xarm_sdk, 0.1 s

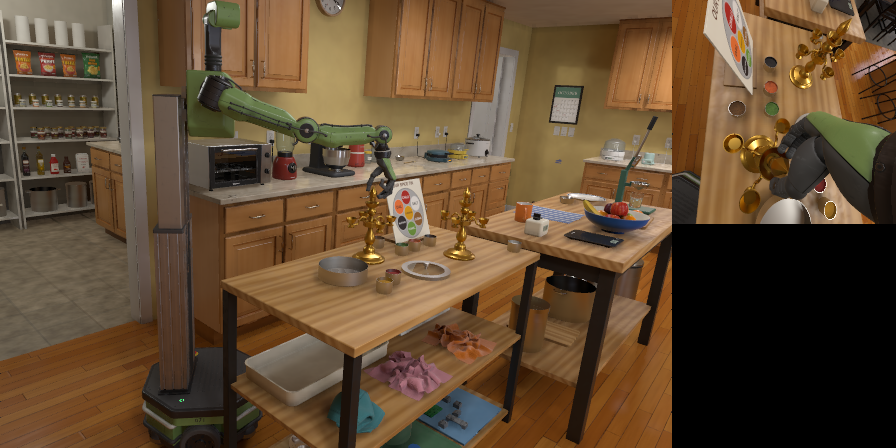R 668 -178 275, -51 -4 -86, 86 2 -51, 38, tips 15 20 124, 23 73 125, 6 73 125, -10 41 66. Base. Camera 219 -1988 640, 16 95 -26, 99 -15 5
arm.set_servo_cartesian([667.7, -178.2, 275.1, -149.5, 1.1, 92.2])
arm.set_gripper_position(334)
arm.move_thumb(15.2, 20.3, 123.9)
arm.move_index(23.4, 72.9, 125.5)
arm.move_middle(6.3, 73.0, 125.2)
arm.move_ring(-9.8, 40.5, 66.0)
base.move(0.0, 0.0, 0.0)

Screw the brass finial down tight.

arm.set_servo_cartesian([666.7, -177.1, 273.6, -148.2, 2.5, 113.6])
arm.set_gripper_position(332)
arm.move_thumb(15.1, 20.4, 123.9)
arm.move_index(23.3, 72.8, 125.5)
arm.move_middle(6.3, 73.1, 125.2)
arm.move_ring(-9.8, 40.1, 65.6)
base.move(0.3, 0.0, 0.0)
